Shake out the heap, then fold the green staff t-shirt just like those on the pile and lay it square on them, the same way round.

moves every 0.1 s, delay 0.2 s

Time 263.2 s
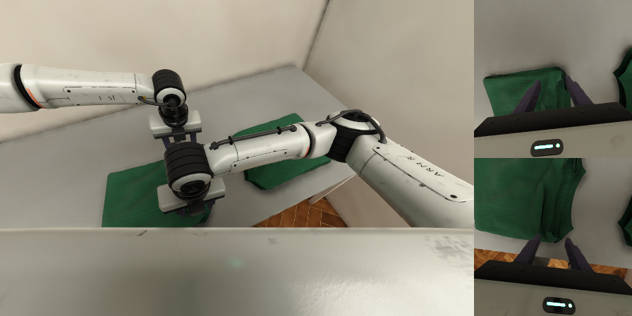C558 R468618277483599501593515533065e551560298 L449618330481598508593515533065e397532292 E500558

R496528499 L498528499
R497526500 L498526499
R499517500501499501500 L499517499
R500514500 L500514499
R499513500500500500500 L500513500e504504502
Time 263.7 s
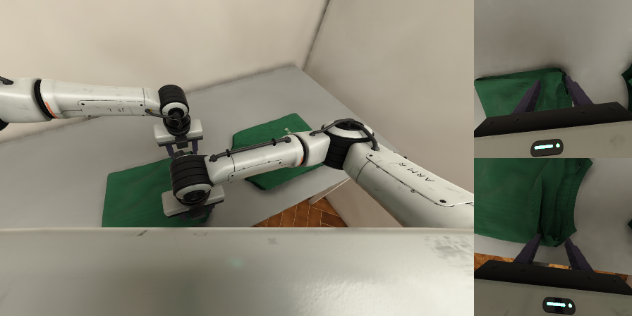C558 R467628277483599502593516533065e552565295 L448628329481598508593516533065e398537293 E500558

R499508500 L499508500
hold
R500500500
hold
hold
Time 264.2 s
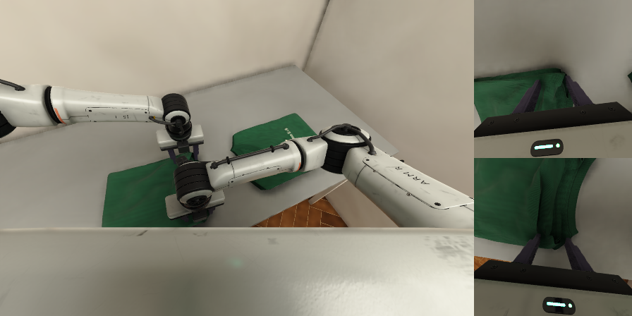C558 R467632277483599502593516533065e551566295 L448632329481598508593515533065e398538293 E500558

hold
R500501500 L500501500
R500503500 L500503500
R500504500 L499505500
R499504500 L499505500
R499504500 L499504501
R499504500 L500504501
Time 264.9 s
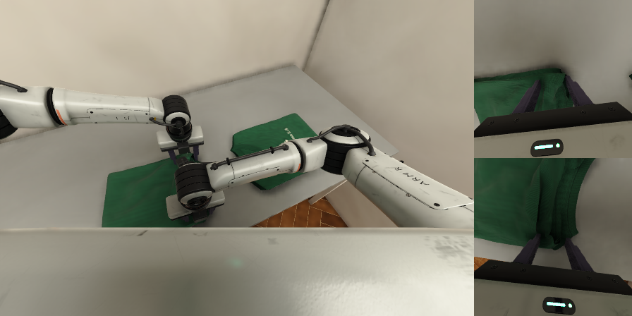C558 R467633277483599502593516533065e551567294 L448634329481598508593515533065e398539293 E500558

R500503500 L499504500
R500503500 L499504500
R500503500
R499503500
R499503501
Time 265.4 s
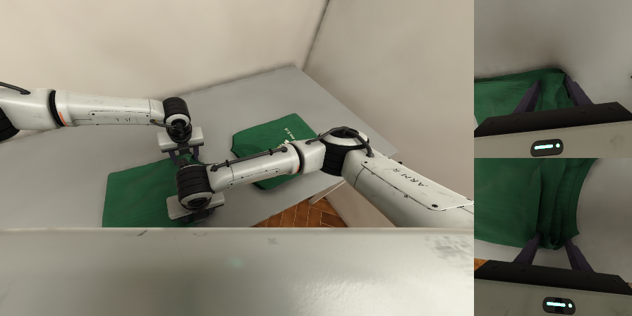C558 R467635277483598502593516533065e551568294 L448635330481598508593515533065e398539293 E500558

L499504500
R500504501500500500491 L499504500500500501491
hold
L499505500
R499503501
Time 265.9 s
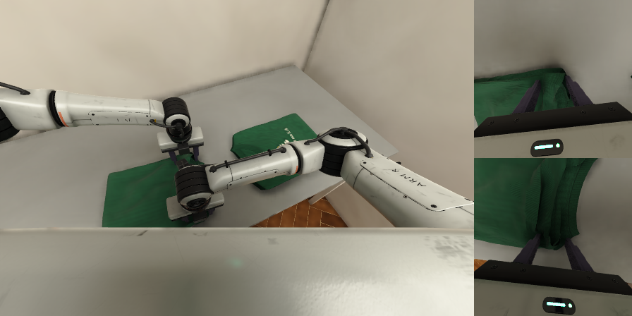C558 R466635277483599502593515533065e551568294 L448635330481598509593515533065e398539293 E500558

R500503500500500500496 L498504500499500501496
hold
hold
hold
R500504500499500500491 L497504500500500501491
hold
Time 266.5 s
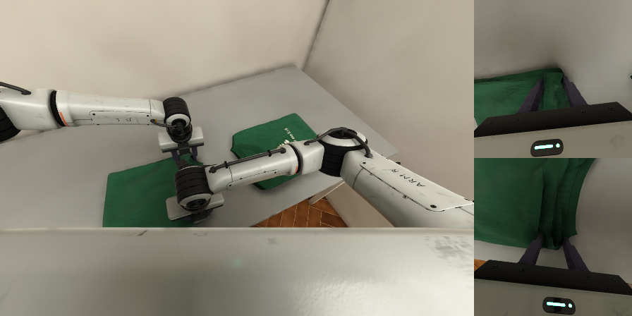C558 R466635277483599502593515534052e551568294 L448635330482598508593515533052e399540293 E500558

R501503501500500500495 L498504499500500501496
R501504501
R501504501 L498504499
L498505500
R501504501500500499491 L498505500499500501491
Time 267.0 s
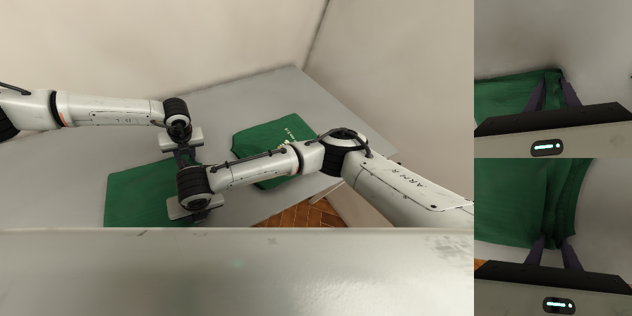C558 R466636277482598502593516534040e551568294 L448635330482598509593515533039e398540293 E500558

hold
R501504501500501499495 L497504499499500501496
hold
R501505501500500499500
L498505499
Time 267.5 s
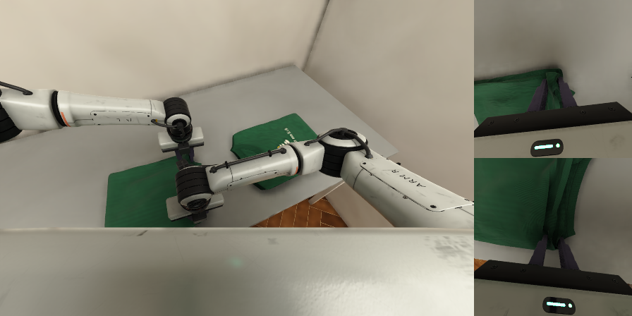C558 R466636277482598502593516533028e551568294 L448635330481598508593515533028e399540293 E500558

R502504501500500499491 L498505499500500501491
hold
R502505502500500499496 L499504499500500500497
hold
R502505502500501499491 L499505500500500500492
hold
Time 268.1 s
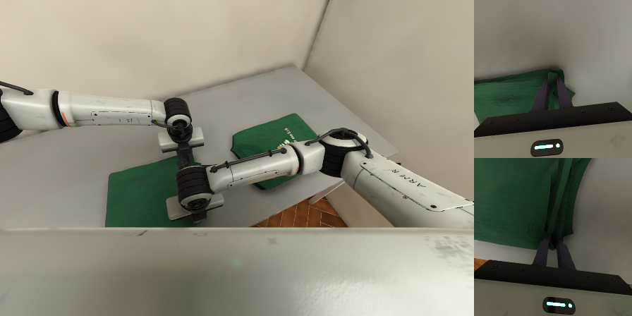C558 R466636277482598501593517534020e551568294 L447635330481598508593516533018e399540293 E500558

R502506502500500498494 L500504500499500500495
hold
R503505502500500499496 L501505500500500499497
hold
L500504500
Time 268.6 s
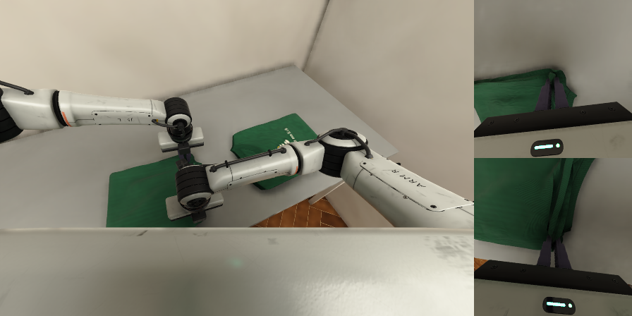C558 R466635277482598501593517534007e551568294 L447635330480598508593517533007e399540293 E500558

hold
R503504501500501498497 L501504500500500500497
hold
hold
R502505501 L500503500500500499500
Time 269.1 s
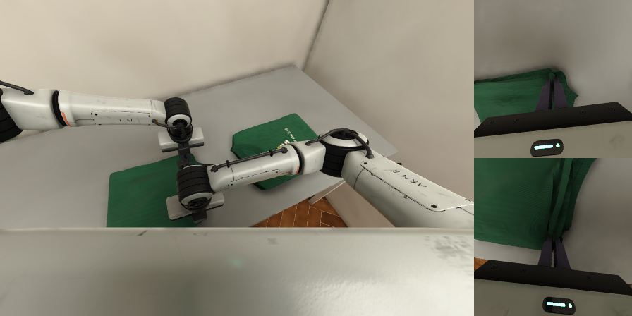C558 R466635277482598501593517533007e551568294 L447635330480598508593517533007e399540294 E500558

hold
hold
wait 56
R502498502501500497500 L501497500500500498500
R502491502501500496500 L501490500501500497500
R501486501501500496500 L500486500501500497497
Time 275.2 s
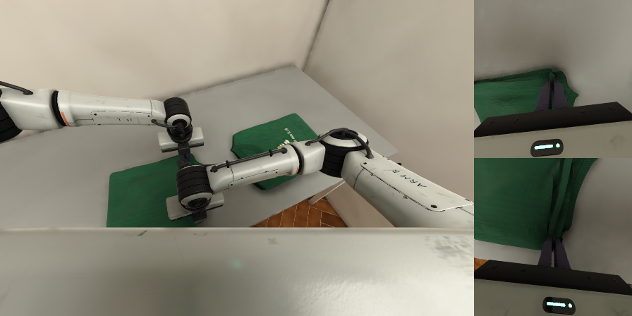C558 R466635277482598501593516533006e551568294 L447635330480598508593516533006e398539293 E500558

R501484500501501496497 L500484500501500497500
R501484500501500497500 L500484500501500497500
R500484500501500497500 L500484500501500497500
R500483501501500497500 L500484501501500497500
R500485500501500497500 L500485500501500497500
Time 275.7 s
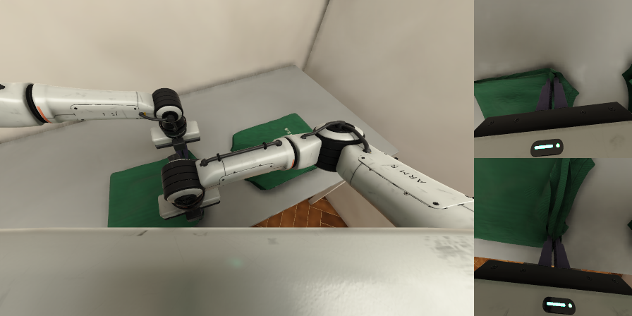C558 R467627277489599503594510534006e546563295 L447627329486599510594510533006e393535290 E500558

R500491500 L499491500
L500497500
R500500500500500499500
hold
hold
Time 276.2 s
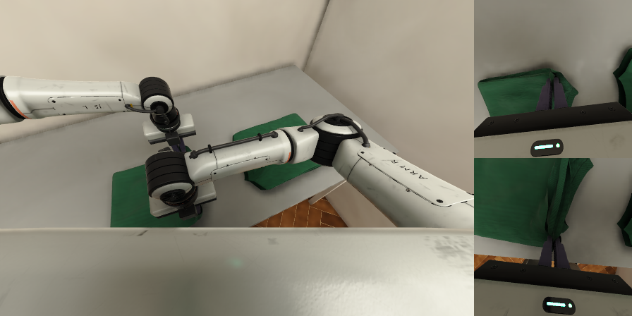C558 R467622277492600504594506534006e543561296 L447622329489599511594507533006e391534288 E500558

hold
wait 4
R501499500 L500499500
R504491502 L503491502
R506482504 L505481504500500499500
R507477505 L506478505
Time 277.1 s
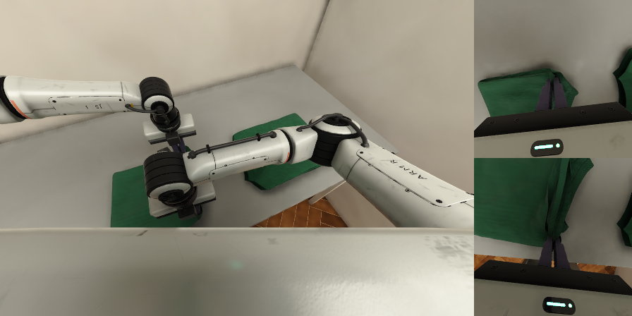C558 R467621277493600504594505534006e544560296 L447621329489599511594507533006e391533288 E500558

R507477504 L506478505500499499500
R507478504501500499500 L506478505
R507478505501499499500 L507478505
R506478505e503484505 L507478504
R507478504e503478506 L506478504500499499500
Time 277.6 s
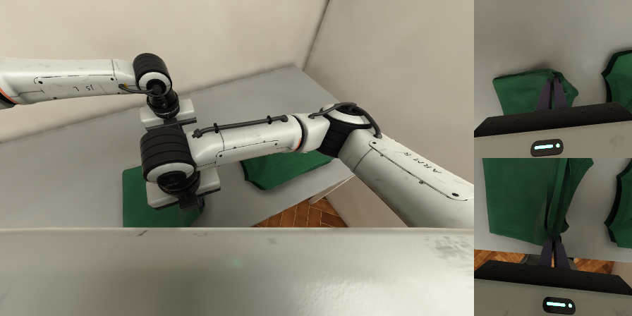C558 R471609280493600505594505534006e546554299 L451609332490599511594505534006e393528289 E500558

R507478504500500499500e505474507 L506477505501499499500e503487501
R507478505e504476505 L506478505
R507478505e505477504 L506478505500500499500
R507478504500499499500e507475504 L506478505500499499500
R507477504e507476503 L506478505
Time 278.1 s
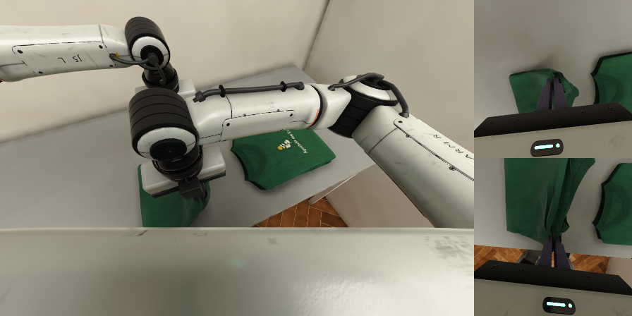C558 R474597282494600505594504535006e549542302 L454597335491599511594504535006e395522290 E500558

R507477505 L506478505501499499500
R507478506500499499500e507480501 L506478505e501496500
R507478506e507474500 L506477505e507489502
R507478506501499499500e508478500 L506478505500499500500
R508477506e505484499 L506477505500499499500
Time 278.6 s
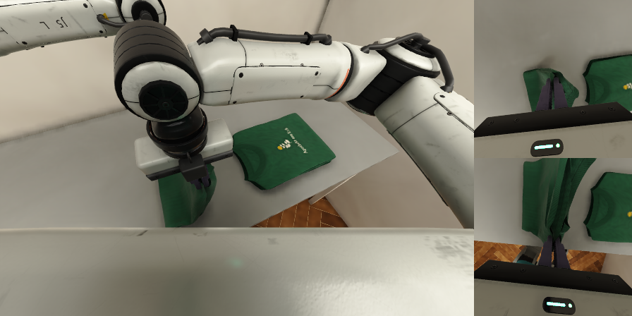C558 R478584285495600505593503536006e553529303 L458584337493599512593502536006e398517291 E500558

R508477506e507480498 L506477505500499499500
R507478505500499499500e508475497 L506478505
R507478505e508478497 L507478505501499499500
R508478505500499499500e509478496 L506477505
R508478506e508475494 L506477505
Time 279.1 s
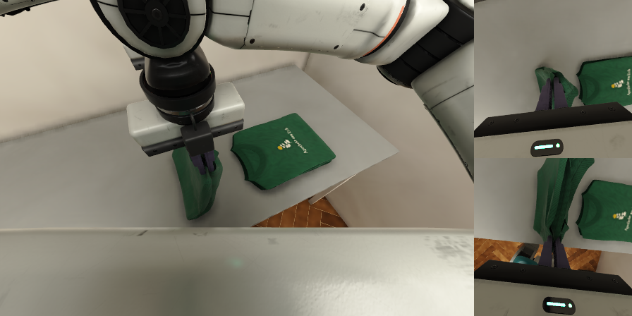C558 R482572288496600506593501538006e557518302 L461572340494599512593502538006e402511292 E500558

R507478506501500498500e506478494 L506478505500499499500
R508479506501500498500e505478493 L507479506501499498500
R509480506501499497500e506476492 L508481506502500497500
R510481506502499496500e504479492 L508482506502500497500
R509482506502500496500e503479491 L509481506502499496500
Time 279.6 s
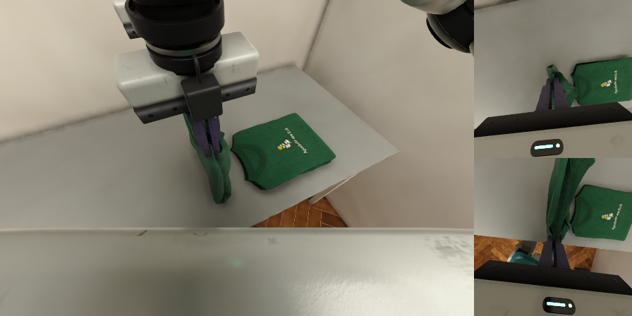C558 R487560292498600507592499539006e561505298 L465559343496599513592499539006e407506292 E500558

R509482506502500496500e504478490 L509481506502499496500
R510481506502500496500e503481491 L509481506502499496500
R510481506502500496500e503481490 L509481506502500497500
R509481506501499497500e504479487 L509481506502500497500
R510481505501499496500e503478485 L509482505501499496500
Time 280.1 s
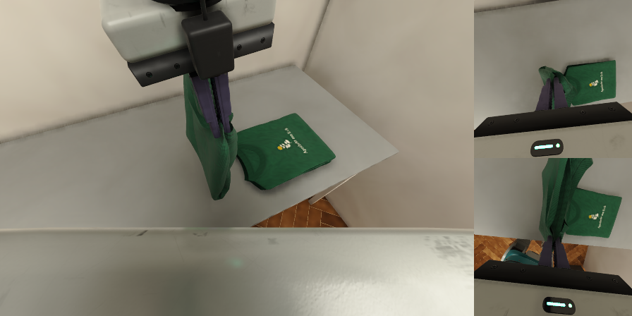C558 R492549295505599510592491539006e563494293 L469549346503599516591491540006e410503292 E500558

R510481505502500496500e502478485 L508482505501499496500
R509481506502500496500e502478484 L508481506502500496500
R509482506502500497500e501481485 L508482506502500497500
R505489503501500498500e501489491 L505489504501500498500
R502497501e500496497
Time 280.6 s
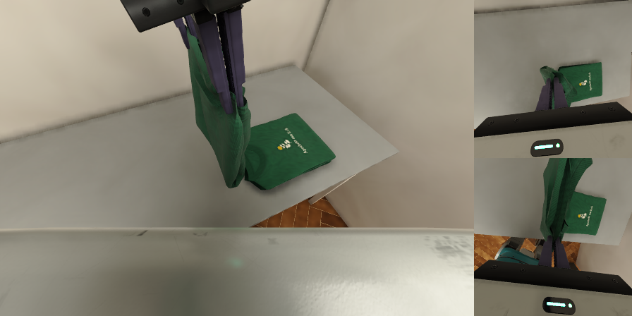C558 R497539298512598513590484540006e564482284 L474539349509598519590484540006e414499292 E500558

L500500500
hold
hold
hold
hold
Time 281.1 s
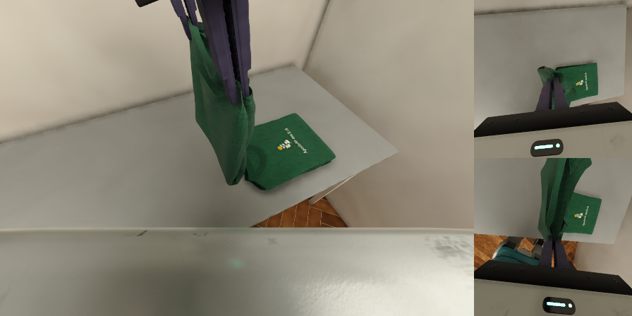C558 R498537298513598513590483539006e564481284 L475537350510598519590483540006e414499292 E500558

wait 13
R507500502501500498500 L507500502502499497500
R513500504502499495500e504493493 L514501505503499495500
R516501504503499494500e504488488 L517501506503500494500
R517501505503500494500e505491491 L518501506504500493500
R522501508503500494500e508494493 L523503508504499492500
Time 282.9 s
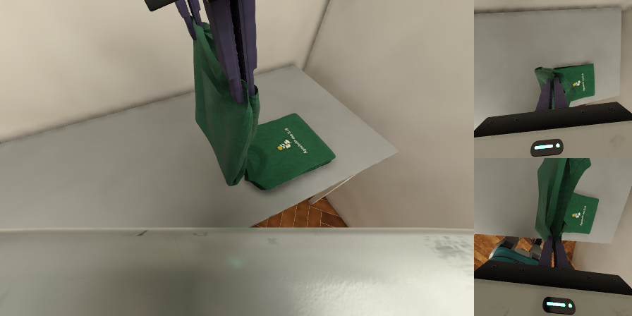C558 R502537300517597515589478540006e565479281 L479538351515597522589478540006e414500293 E500558

R529503510503500492500e511491489 L528504511504500491500
R533503512504500492500e512492489 L532503513504500490500
R532503512504500492500e513496492 L532503513505500490500
R532503511504500492500e511493489 L532503512505500490500
R532503511504500491500e510492488 L532503512505500490500
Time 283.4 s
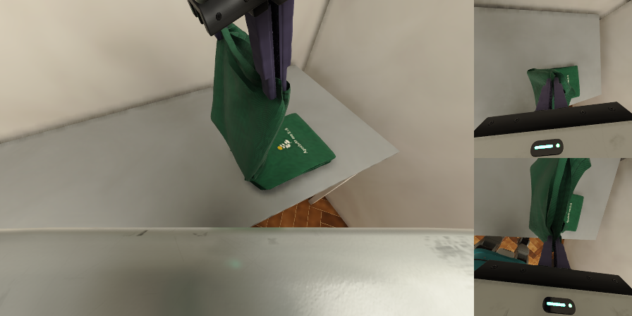C558 R517539305529593521585465538006e571475276 L493539357530591529584461538006e417504295 E500558

R532502512504500492500e510496493 L532502513505500490500
R532502512503500492500e512500496 L531503513504500491500
R532503512503500492500 L531503513504500490500
R531503511504500492500 L532503512505500490500
R531502511504500492500e507495490 L531502512505500490500
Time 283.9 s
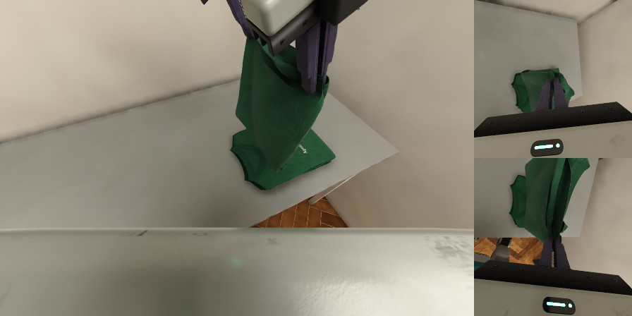C558 R534541311543586527579450536006e578474273 L511541363545582535575444534006e423509299 E500558

R532502511504500492500e505492487 L531502512505500490500
R531502511504500492500e508497492 L531501513505500490500
R531502512504500492500e509502497 L531502513505500490500
R532502512504500491500e510503498 L531503512505500490500
R531502511503500492500e510503498 L530502512505499491500
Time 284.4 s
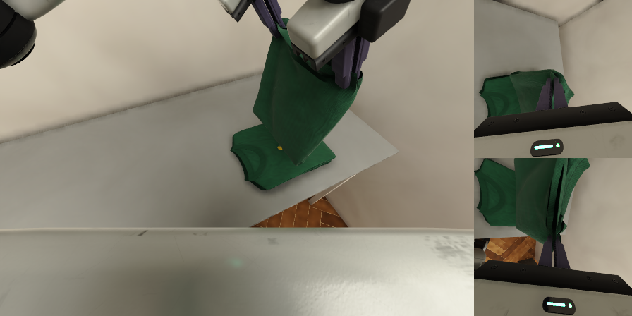C558 R552542317555577533571437532006e584473269 L529542370559569542564428529006e430516301 E500558

R527503509503500493500 L527502510504500492500
R523504508503500494500 L523503509504500492500
R521504507503500494500 L520504509503500492500
R520504507503501494500 L520504508503500493500
R521504507502501495500 L521504508504500493500
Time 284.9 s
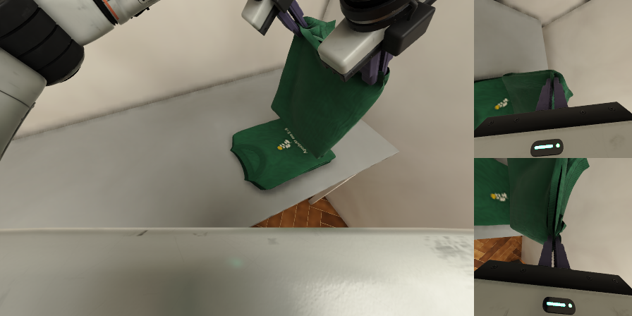C558 R567544323564567537561426528006e589475268 L544544376569556546551417523006e437522303 E500558

R521504507502500495500 L521504508504500493500
R521504507503500495500 L520504509503499493500
R520503507503500495500 L520504508503499493500
R516503506502500495500 L516503506503500495500
R513504504 L512503505502500497500
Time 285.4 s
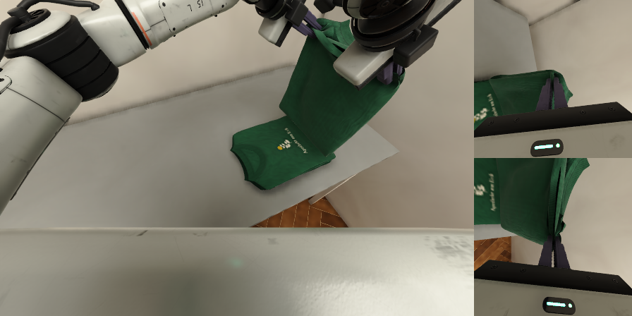C558 R579547327570559539554419524006e593478268 L555547380575544549540410519006e445529303 E500558

R511503504501500498500 L510503504501500497500
R510503504501500497500 L511504504501500497500
R510503504501500497500 L510503505
R509503503501500498500 L509502504501499498500
R506502501 L506501502
